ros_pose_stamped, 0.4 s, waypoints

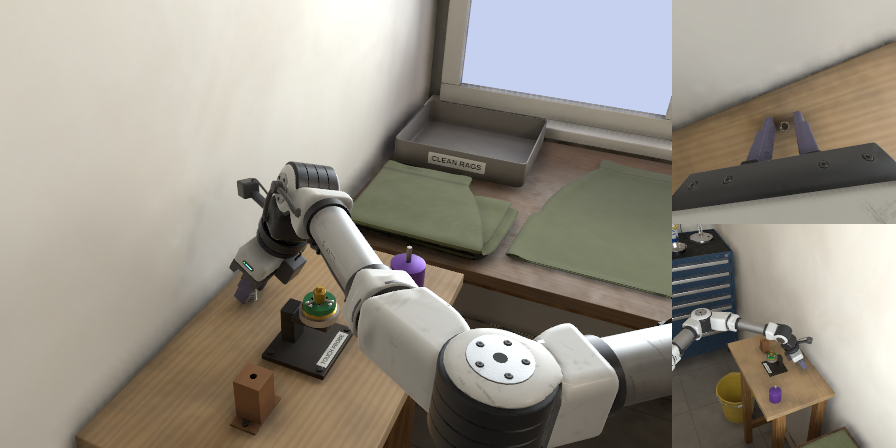R 879 52 870, 47 -5 -88, -9 -100 0, 27. Camera 418 646 1451, 40 -74 -53, -88 -48 1
pose: {position: {x: 0.8794, y: 0.0523, z: 0.8704}, orientation: {x: 0.969, y: -0.045, z: 0.242, w: 0.013}}
gripper: {position: 0.0269}

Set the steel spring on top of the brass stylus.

pose: {position: {x: 0.8794, y: 0.0523, z: 0.8707}, orientation: {x: 0.969, y: -0.044, z: 0.243, w: 0.013}}
gripper: {position: 0.0248}
